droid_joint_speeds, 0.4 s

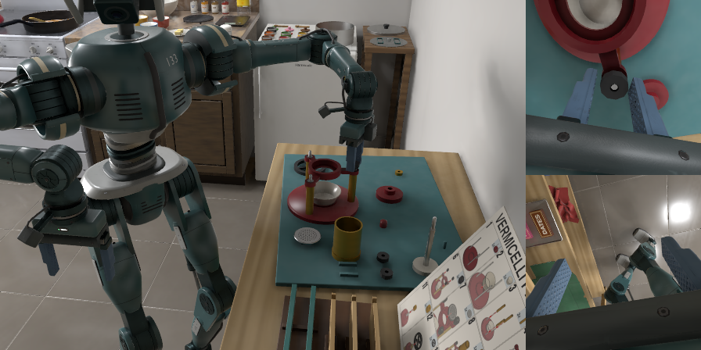R joints 109 68 -110 115 -85 86 -88, 404 -312 1013, 0 -1 -100, -72 -69 1, 96. L joints 89 76 -90 106 -91 89 51, 416 390 991, 0 0 -100, -35 93 0, 35. Torso joints 433. Base. Camera 1151 -480 1608, -68 53 -50, 62 78 -1

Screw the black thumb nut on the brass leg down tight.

[0.00, 0.00, 0.00, 0.00, 0.00, 0.00, 0.00, 0.13, -0.04, 0.00, 0.05, 0.00, -0.01, 0.01, -0.39, 0.86, 0.000, 0.000, 0.000, 0.000]
